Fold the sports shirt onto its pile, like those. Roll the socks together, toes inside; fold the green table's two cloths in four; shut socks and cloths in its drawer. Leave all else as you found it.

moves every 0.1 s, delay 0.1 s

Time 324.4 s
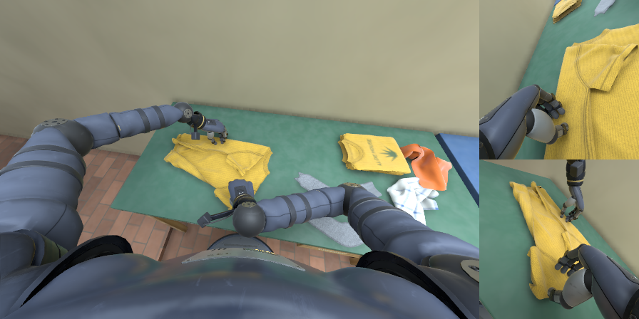C558 R497638295499600506483494598036t515522624i521572625m504572625r488573622l472575609e579610286 L476647366500600500406500466015t515468624i521438625m504438626r488437622l473436609e402570307 E503558

hold
hold
hold
R498505499500497500500 Li500500501m501499500
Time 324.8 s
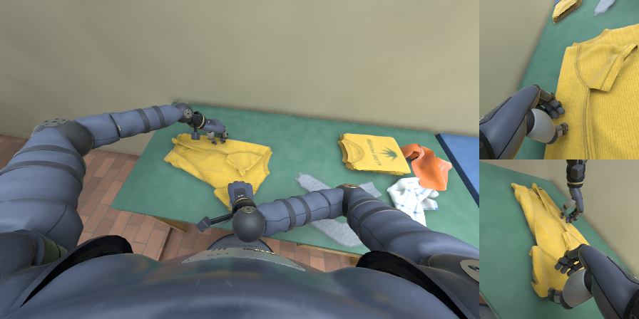C558 R497638294499600506483494598036t515522624i521572625m504572625r488573622l472575609e579610285 L476647366500600500406500466015t515468624i521438625m504438626r488437622l473436609e402570307 E503558

R497510497499494500500 Lt500501500
R497512496499492500500
R497512496500492500500
R496512496500492500500
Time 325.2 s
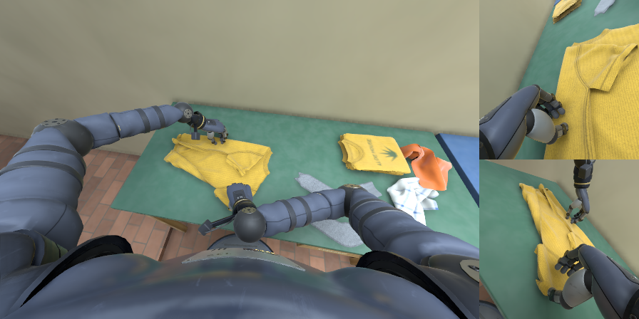C558 R496641293499600505476495597036t515522624i521572625m504572625r488573622l472575609e581610285 L476647366500600500406500466015t515468624i521438626m504438625r488437622l473436609e402570307 E503558

R497511496499492500500
R498508498 Lm499500500
R499505500
R499504500
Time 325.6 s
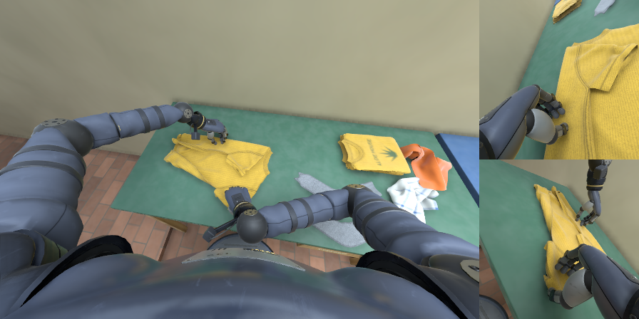C558 R495646292498600505466495594036t515522624i521572625m504572625r488573622l472575609e583609285 L476647366500600500406500466015t515468624i521438626m504438625r488437622l473436609e402570307 E503558

R500503500 Lt501500500
R500503500 Li499500500
R500503500e501498502
Re500498503
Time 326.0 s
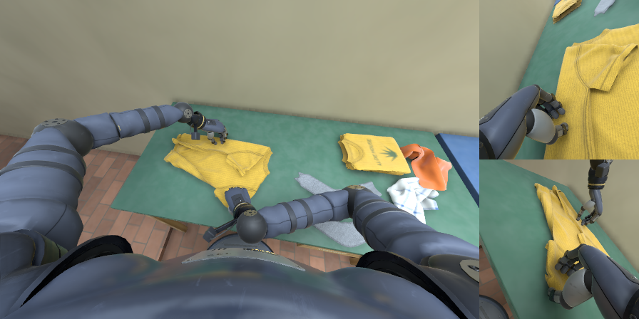C558 R495647292498600505466495594036t515522624i521572625m504572625r488573622l472575609e583609284 L476647366500600500406500466015t515468624i521438626m504438625r488437622l473436609e402570307 E503558

R500502500
Rt500499501 Li501500500
Lm501499500
Rt500502501i500498500m500498500r500498500l500498500 Lt500500501
Rt501507499i500495499r500493500l500493500 Li500499500
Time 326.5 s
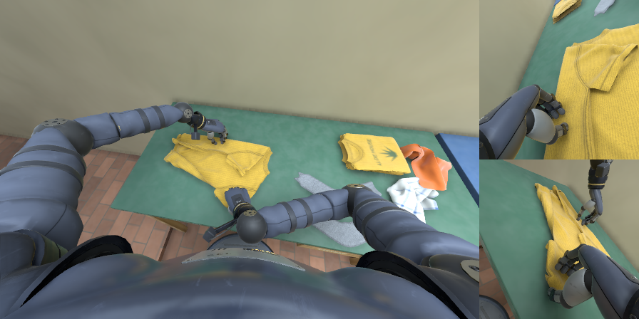C558 R495647292498600504466495594035t515522624i521572625m504572625r488573622l472575609e583609285 L476647366500600500406500466015t515468624i521439625m504438625r488437622l473436609e402570307 E503558

Rt501515496i500491498m500496499
Rt502519495i500489498m500495499r500494500l500494500
Rt501511497i500494499 Lt500501500
Rt500501500i500498500r500497500l500497500
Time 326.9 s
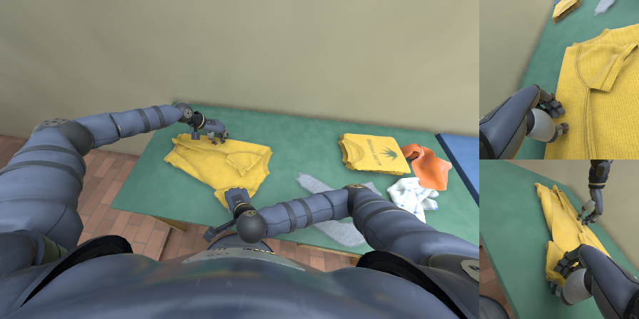C558 R495647292498600504466495594013t516537621i521563624m504567624r488566622l472568609e583609285 L476647366500600500406500466015t515468625i521438625m505438625r488437622l473436609e402570307 E503558

Rt499496502r500497500l500497500
Rt499495502m500500501r500497500 Lm499500501
Rt500498501m500499500l501498500
Rt501505499i500496500m500497500r500498500l501498500 Lt499501499
Rt501510497i500494499m500496499
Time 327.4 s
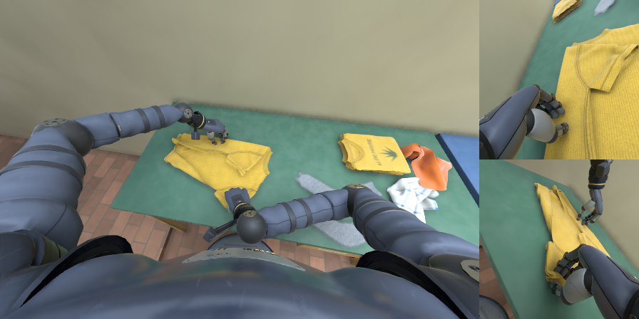C558 R495647292498600505466495594016t515534623i521563624m504566624r488562622l472564609e583609285 L476647366500600500406500466015t515468625i521438625m504438626r488437622l473436609e402570307 E503558

Rt501513496i500492498m500495499
Rt501511496i500492498m500495499r500498500l500498500
Rt501508497r500498500
Rt501508497i499493498r500498500l500497500 Lt500501501m500500499
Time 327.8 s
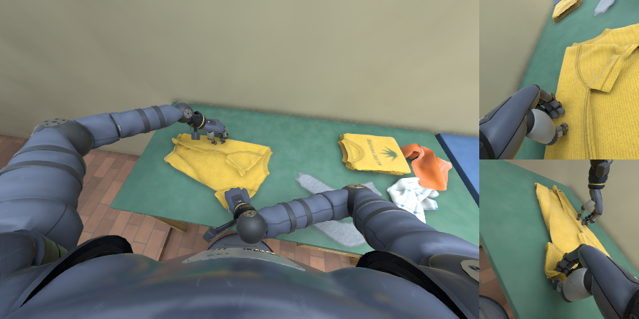C558 R495647292498600505466495594003t516542620i521559624m504561624r488560622l473562609e583609285 L476647366500600500406500466015t515469624i521438625m504438626r488437622l473436609e402570307 E503558

Ri499492498m500497500r500498500 Lt500499500i500501500m500502499r500507500l500506500
Rt501509497r500498500l500498500 Lt501494499i500504499m500503499
Lt501492498i500505499
Rt501510496i500491497m500496499r500498500l500498500 Lm500502500l500503500
Ri500490497r500498500 Lt500498499r500501500
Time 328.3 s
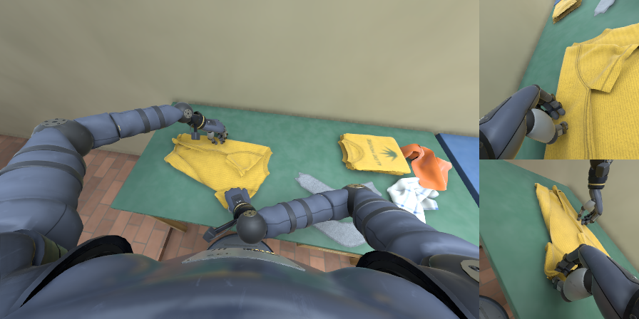C558 R495647292498600505466495594002t516542621i520559624m504560624r488557622l473559609e583609285 L476647366500600500406500466009t515465623i521441625m504441625r488444622l472441609e402570307 E503558

Rt501511496m500496499l500498500 Lt500501500i500500501r500501500l500502500
Rm500496499 Lt500503501i500499500r500502500
Rr500499500 Lt500503501i500499500
Rt501512496i499490497m500496499r500498500l500499500
Rm500495498 Lt499502501
Rt501512495i499489496l500499500
Rt501513495i500488496r500499500l500499500 Lt500502501i500499501
Rm501495498l500499500 Ll500501500
